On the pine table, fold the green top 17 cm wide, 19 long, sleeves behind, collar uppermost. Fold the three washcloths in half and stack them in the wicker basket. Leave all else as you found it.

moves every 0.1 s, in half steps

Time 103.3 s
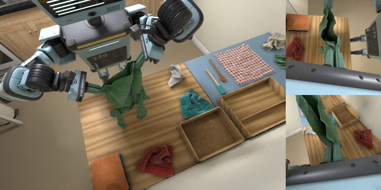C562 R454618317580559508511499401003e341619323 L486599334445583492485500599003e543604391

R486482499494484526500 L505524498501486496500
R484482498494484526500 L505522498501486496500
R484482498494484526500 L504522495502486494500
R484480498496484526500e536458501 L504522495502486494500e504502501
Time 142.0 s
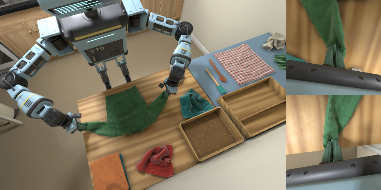C562 R394709304527596501548488413004e317641347 L528709356479596483476512596004e558647440

R487508521 L494506521
R495502507500498500500 L499502508500502500500
hold
hold
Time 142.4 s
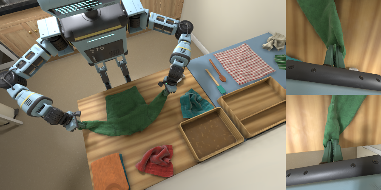C562 R392710306527596501549487414004e315642349 L527710359479596483478513597004e559646443

hold
hold
hold
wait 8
L486474492502496501500
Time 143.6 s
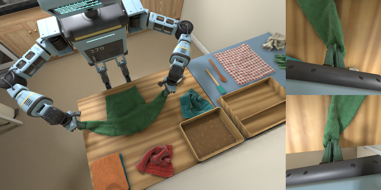C562 R392710306527596501550487414004e315642349 L527710359479596483477512597004e559646443

L473450487501492503500
L465438484501488503500
R500500500 L467440485503488503500
L468438483504488501500
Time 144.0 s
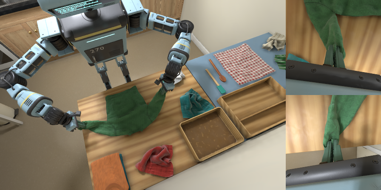C562 R392710306527596501550487414004e315642349 L520699356479596482470511595004e558643439

L465442484504490501500
L460448482
L455458482499498502500e489480468
L454462482
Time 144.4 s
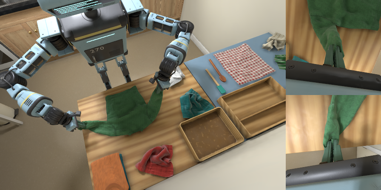C562 R392710306527596501549487414004e315642349 L511686352479596482465510593004e556639432

L454462482500500500500
L454464482
L454462480
L449470477
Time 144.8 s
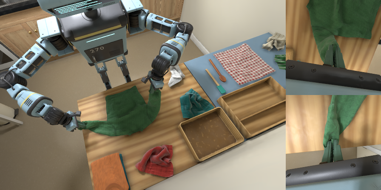C562 R392710306527596501550487414004e315642349 L501678348479596482465509593004e553636424

L444478478
L442484477
L442482477e472486457
L441482476e471484458
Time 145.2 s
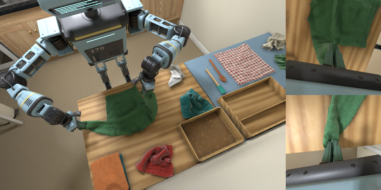C562 R392710306527596501550487414004e315642349 L488675343479596483465509593004e547634415

L441484476
L441494476
L441504476
L441508476
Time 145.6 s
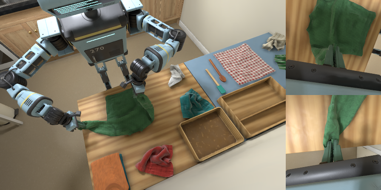C562 R392710306527596501550487414004e315642349 L475674338479596483465509593004e540633406

L441508476
L441508476
L441508476e459496467
L446514479
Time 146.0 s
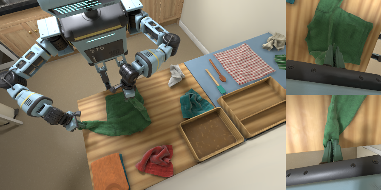C562 R392710306527596501550487414004e315642349 L463676333479596483465509593004e530633397

L450520480
L454526482
L454526482
L454526482
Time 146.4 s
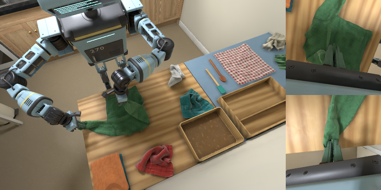C562 R392710306527596501550487414004e315642349 L454680330479596483465509593004e522635392

L453528483
L461534484
L468544487
L472548489e474518490
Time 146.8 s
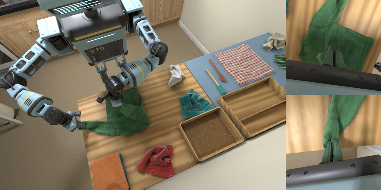C562 R392710306527596501550487414004e315642349 L444689326479596483465509593004e514640388

L472548489
L472548489
L473546492
L483528495
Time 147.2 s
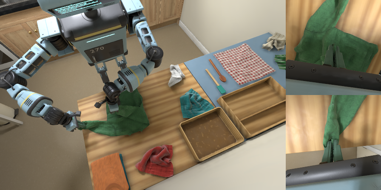C562 R392710306527596501550487414004e315642349 L439699324479596483465509593004e508644386

hold
L500500500
hold
hold
L489502496
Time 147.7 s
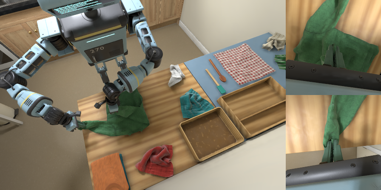C562 R392710306527596501550487414004e315642349 L438699324479596483465509593004e507645386

L478504491
L470506488
L470506488
L472504489498498499500
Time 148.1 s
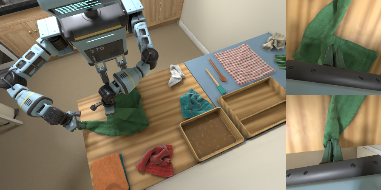C562 R392710306527596501549487414004e315642349 L433701322479596483465509593004e501646384

L472504489
L471504491
L473506492
L483504493
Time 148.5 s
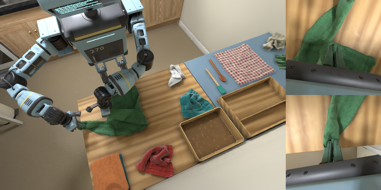C562 R392710306527596501550487414004e315642349 L427702319479596482464510593004e495646382

hold
hold
hold
hold
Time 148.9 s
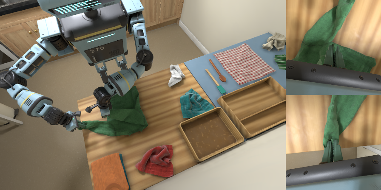C562 R392710306527596501550487414004e315642349 L426702319479596482464510593004e494646382

L490502498
L481506494503500499500
L474508494
L474508494
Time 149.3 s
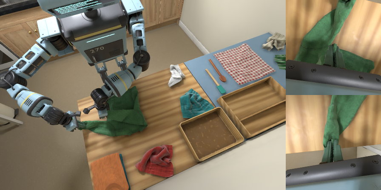C562 R392710306527596501549487414004e315642349 L422703318480596483464509593004e490647382

L475506492
L479506494
L486504497
hold
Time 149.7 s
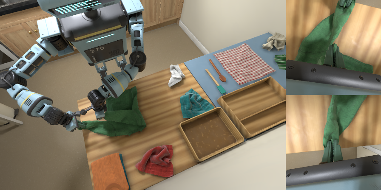C562 R392710306527596501550487414004e315642349 L419704317480596483464509593004e484647381

hold
hold
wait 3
L520484504501500498500e520484499
L540470507501502496500e540474501
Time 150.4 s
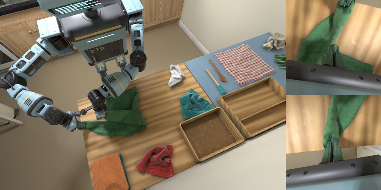C562 R392710306527596501550487414004e315642349 L419704317480596483464509593004e486646381

L552462510
L551464512503500497500
L550462509501500496500
L548466508502500494500
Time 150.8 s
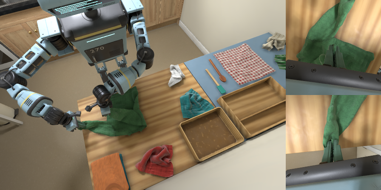C562 R392710306527596501550487414004e315642349 L431695319482597484465509593004e496641382

L547476512503502497500
L545484518503504497500
L545488518503506497500
L543488517503506497500
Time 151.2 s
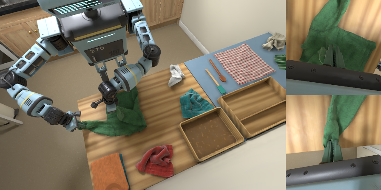C562 R392710306527596501550487414004e315642349 L441691323485598486468509594004e505639384

L543488517505506498500e536488512
L542490519505506498500e534488511
L530504527503510497500e532498513
L518516535503514497500
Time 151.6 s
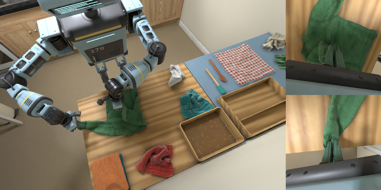C562 R392710306527596501550487414004e315642349 L449689327486598489473506596004e512638387

L512524539503516497500
L512524539505516498500
L512524539505516498500
L512524539503516497500
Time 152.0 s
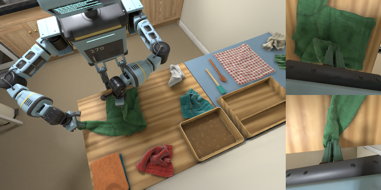C562 R392710306527596501550487414004e315642349 L452694334487599493483504598004e518641390

L508528540503518497500
L504532538505516498500
L502534539505516498500
L502534539505516498500
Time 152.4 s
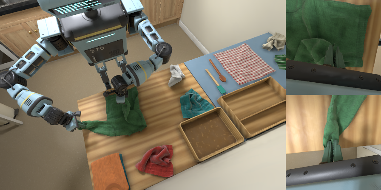C562 R392710306527596501549487414004e315642349 L453701344488599498496502600004e521644392

L502536539505516498500
L500536537505516498500e508510507
L500532537503514499500
L499530536502510501500
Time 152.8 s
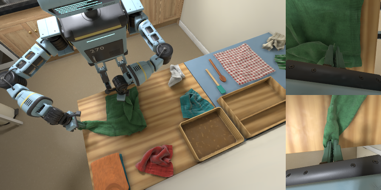C562 R392710306527596501549487414004e315642349 L453708352490599502508499600004e523647394

L499532536502508501500
L497530533504508501500
L497530533504508501500
L498528532502508501500
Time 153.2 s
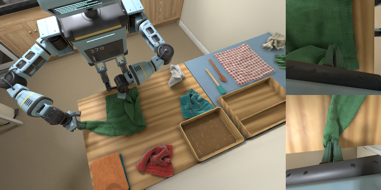C562 R392710306527596501550487414004e315642349 L453714358489599505513497599004e525651396

L498518521
L499506508
hold
hold
hold
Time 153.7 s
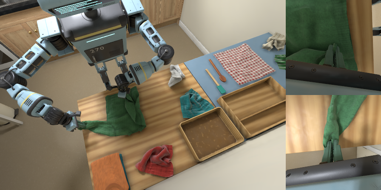C562 R392710306527596501550487414004e315642349 L453717362489599505516497599004e526652397

hold
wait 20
L497506507499506502500
L492510514499510502500
L491512516499512502500
